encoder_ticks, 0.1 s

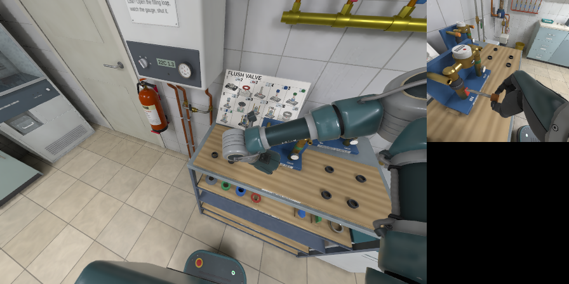R joints 108 19 -123 118 -103 102 26, 479 -110 990, 51 -8 -86, -17 -99 0, 6, tips 15 32 124, 15 61 125, 7 45 63, -10 43 56, -22 42 51. Torso joints 729. Base. Camera 131 15 1447, 64 14 -75, 21 -98 0
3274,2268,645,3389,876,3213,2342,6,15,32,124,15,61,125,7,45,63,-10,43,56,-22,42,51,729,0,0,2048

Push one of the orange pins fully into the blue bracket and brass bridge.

3322,2368,606,3480,854,3205,2329,0,16,46,120,18,46,120,7,45,63,-10,43,56,-21,41,52,730,0,0,2048
